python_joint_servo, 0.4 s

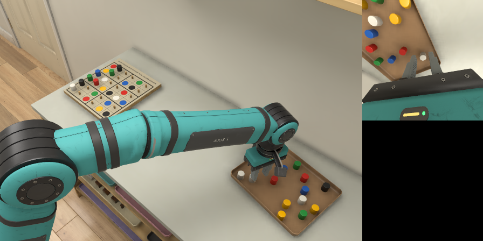R joints 2 17 93 0 70 -88, 816 -20 80, 0 0 -100, -100 6 0, 30. Camera 364 -394 886, 31 61 -73, 89 -45 0
arm.servo_j([0.028, 0.304, 1.617, 0.005, 1.215, -1.542])
arm.gripper.move(0.030)

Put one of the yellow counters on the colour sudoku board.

arm.servo_j([0.136, 0.390, 1.532, -0.002, 1.212, -1.649])
